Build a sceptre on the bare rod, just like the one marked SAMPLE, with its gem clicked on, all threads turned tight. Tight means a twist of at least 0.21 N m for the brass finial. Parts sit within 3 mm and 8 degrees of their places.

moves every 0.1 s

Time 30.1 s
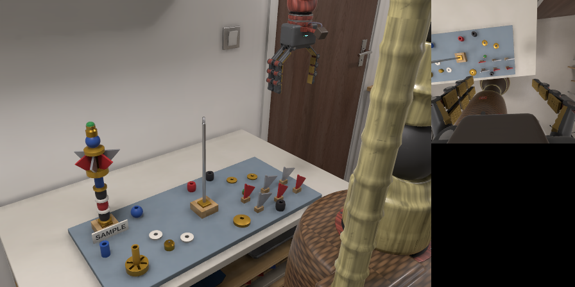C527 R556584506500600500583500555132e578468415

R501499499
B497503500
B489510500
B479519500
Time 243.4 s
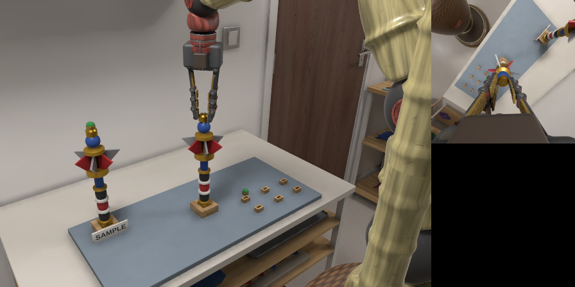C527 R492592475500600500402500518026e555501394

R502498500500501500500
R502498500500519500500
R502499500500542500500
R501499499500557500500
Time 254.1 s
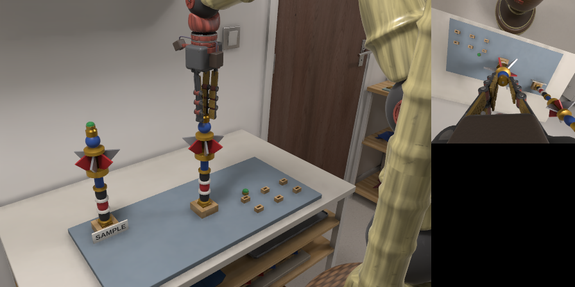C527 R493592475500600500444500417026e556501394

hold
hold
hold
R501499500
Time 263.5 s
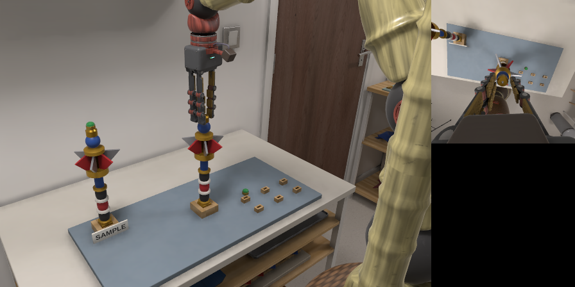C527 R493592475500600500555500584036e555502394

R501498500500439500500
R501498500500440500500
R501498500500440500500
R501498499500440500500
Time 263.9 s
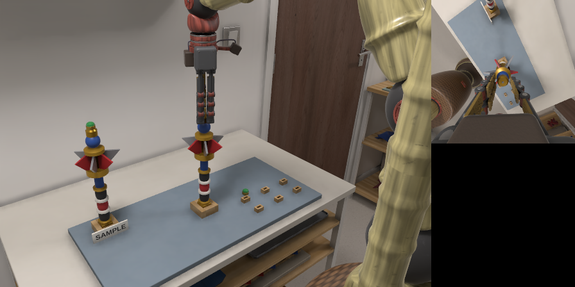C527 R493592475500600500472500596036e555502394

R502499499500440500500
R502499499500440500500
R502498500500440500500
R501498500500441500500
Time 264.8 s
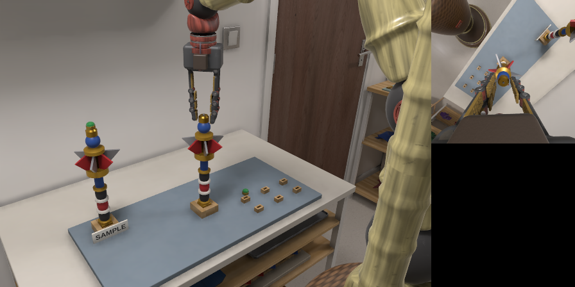C527 R493592475500600500402500518036e555502394

hold
hold
hold
hold
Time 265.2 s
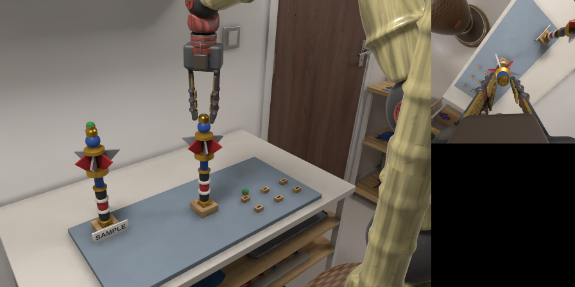C527 R493592475500600500402500517032e555502394

hold
hold
hold
R502498499500502500500
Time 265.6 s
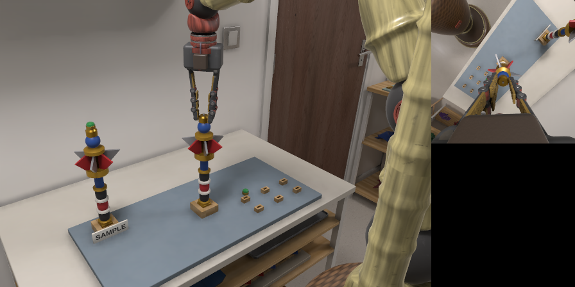C527 R493592475500600500402500517026e555502394

R502498499500520500500
R502498500500543500500
R502499500500557500500
R502499500500561500500
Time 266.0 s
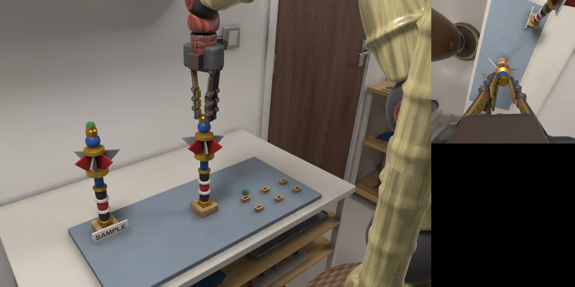C527 R493592475500600500422500562026e555502394

R502499500500562500500
R501499500500562500500
R502499500500562500500
R502498500500562500500
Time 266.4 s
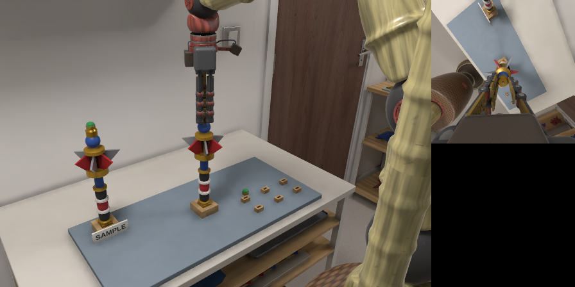C527 R493592475500600500498500600026e555502394

R502498500500562500500
R502498500500562500500
R502499500500562500500
R502499500500562500500
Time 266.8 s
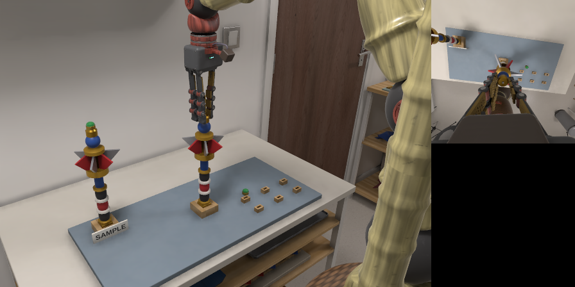C527 R493592475500600500576500565026e555502394

R502499499500562500500
R502499499500562500500
R502499499500562500500
R502499500500562500500
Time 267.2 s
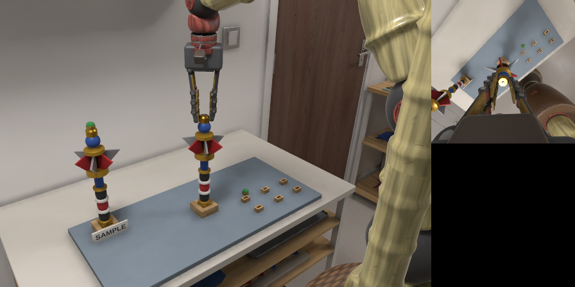C527 R493592475500600499599500483026e555502394

R502499500500562500500
R502499499500561500500
R502499499500549500500
R502499499500535500500
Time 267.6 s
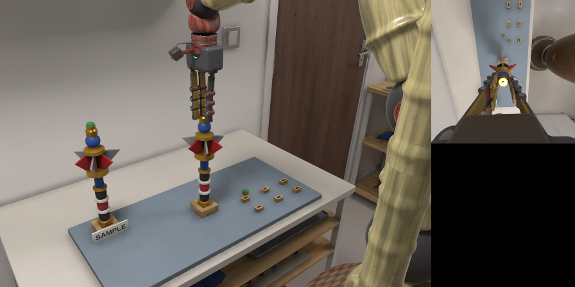C527 R493593475499600500555500417026e555502394

R502499500500526500500
R501499500500524500500
R501499500500524500500
R502499499500524500500
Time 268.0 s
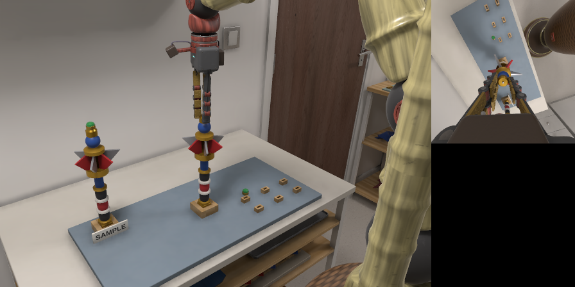C527 R493593475499600499523500403026e555502394

R502499499500519500500
R502498499500514500500
R502498500500500500500
hold
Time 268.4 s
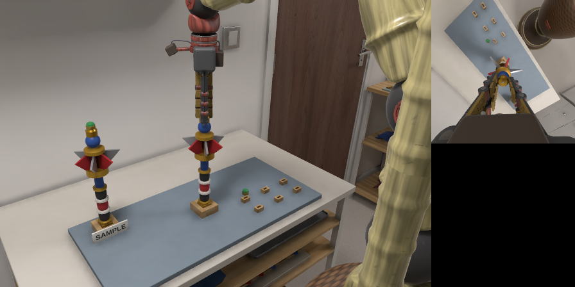C527 R493593475500600499506499400026e555502394

hold
hold
hold
R501498499500500500510
R501498499501500500500
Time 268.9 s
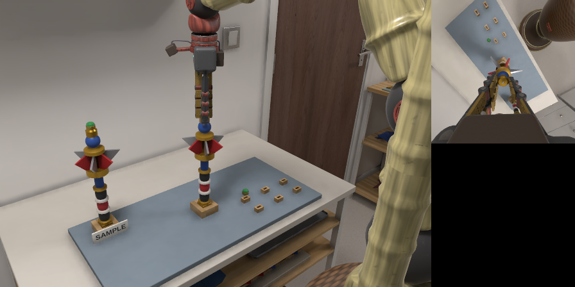C527 R493593475500600499508499400026e555502394

hold
hold
R502499500
hold
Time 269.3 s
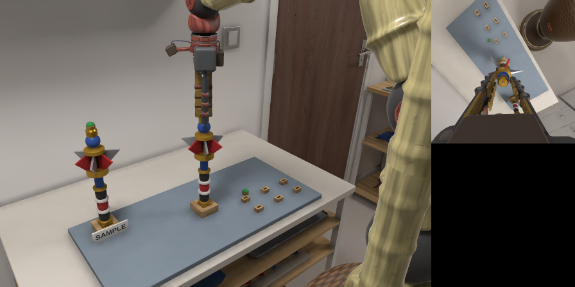C527 R493593475500600500508500400036e556502394

hold
hold
hold
R508493501500495500500
R516491504500489500500
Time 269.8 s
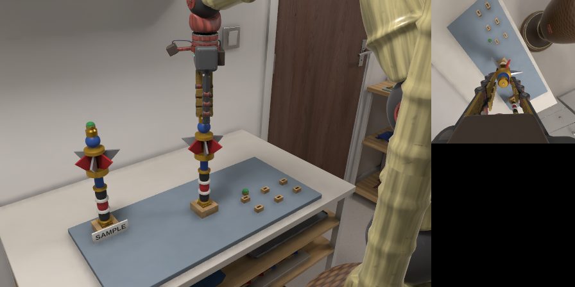C527 R494591476500600500513500401036e556501393

R529498508500479501500
R541512511500471500500
R549526515500464500500
R550537517500462499500
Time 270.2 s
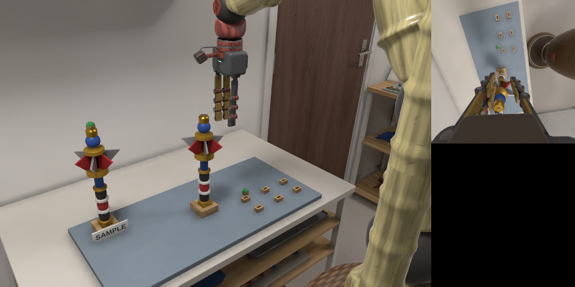C527 R511598481499600500553500415036e561501393

R543548519500465499500
R534555520501470499500
R523561520501477499500
R515563519501482500500
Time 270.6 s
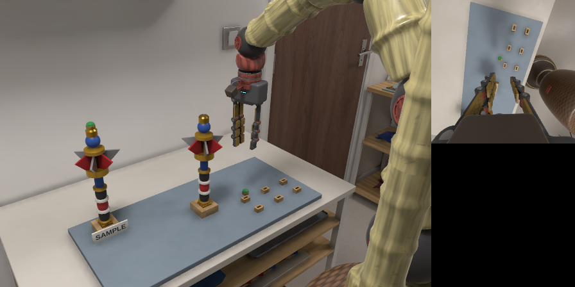C527 R523622489500600499581500442036e562505402

R508565518501486500500
R505564517501489500500
R503557514501491500500
R502548511501493500500
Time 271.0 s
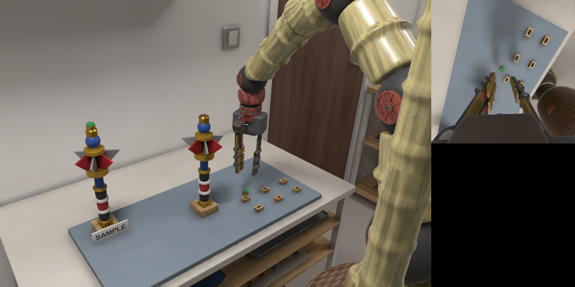C527 R525647496499600499589500455036e557515417

R501534507502496500500
R500524503502498500500
R499510501
R500503500
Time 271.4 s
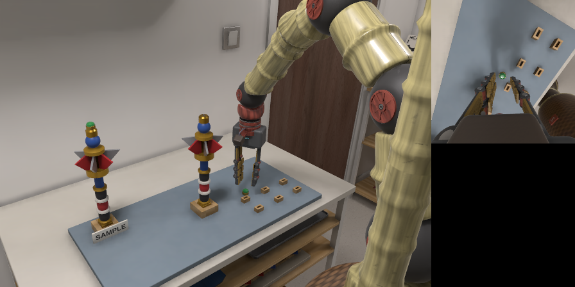C527 R525656498500600500591500458036e556520422

hold
R500499499500500500500
hold
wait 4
R499498499
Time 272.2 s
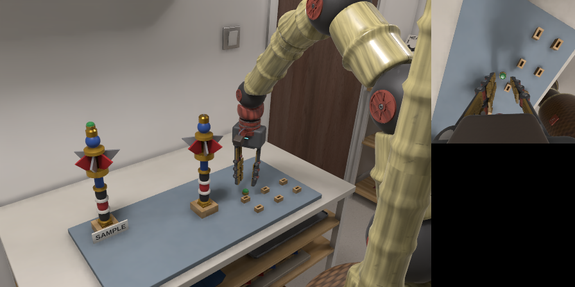C527 R525656498500600500591500458036e555520423

hold
hold
hold
R501510500
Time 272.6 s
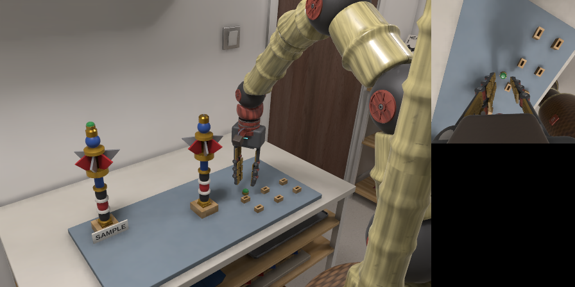C527 R525656498500600500591500458036e555520423

R500521500
R500525500
R500519500
R501509499
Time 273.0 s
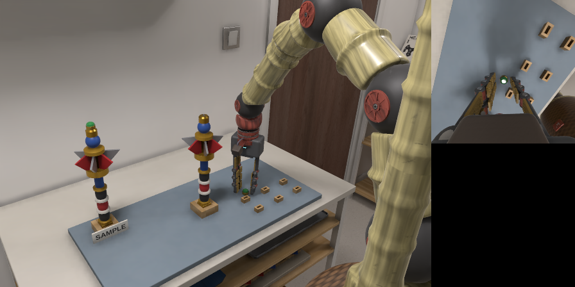C527 R524665498500600499591500458036e554525427

R501502498
hold
hold
R500498499501500500464
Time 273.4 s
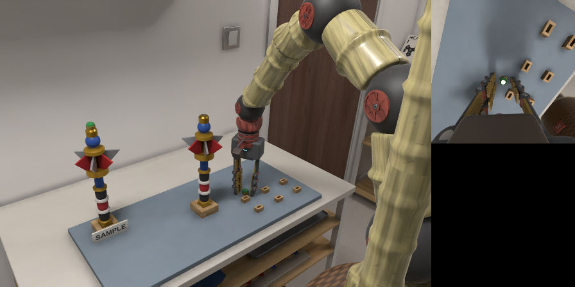C527 R525666498500600500591500458036e553525427

hold
R500498499
hold
hold
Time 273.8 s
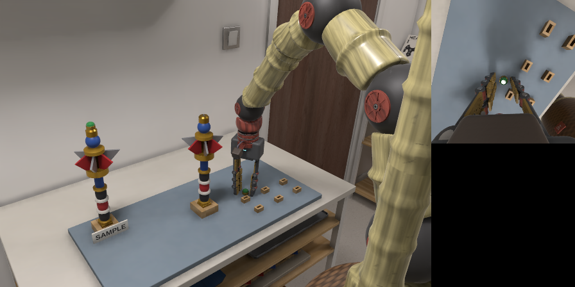C527 R524666498500600501591500458034e553525427

hold
hold
hold
R498487499
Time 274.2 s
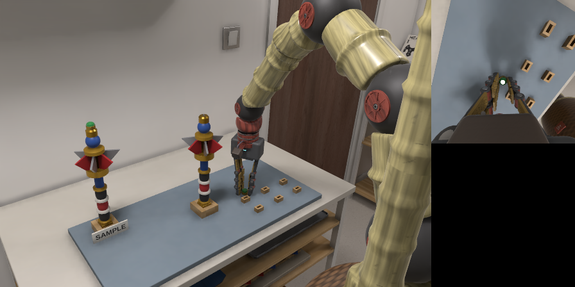C527 R524666498500600501591500458020e553525427

R495474499
R489457500500501500500
R484448499
R479440499
